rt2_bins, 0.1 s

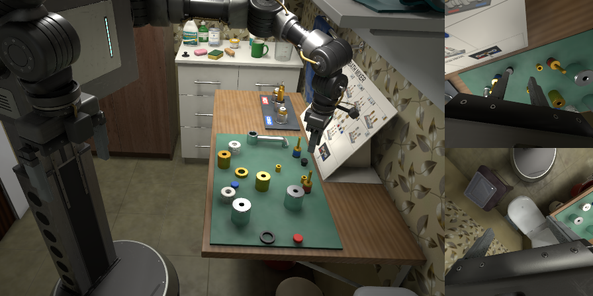R 350 -259 1210, 0 0 -100, 0 100 0, 110. L 646 351 994, 0 0 -100, -10 -99 0, 41. Base. Camera 740 -531 1561, -34 74 -58, 90 44 4

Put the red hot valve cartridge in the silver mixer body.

0 128 128 128 128 128 128 0 131 113 129 128 128 122 161 128 128 128
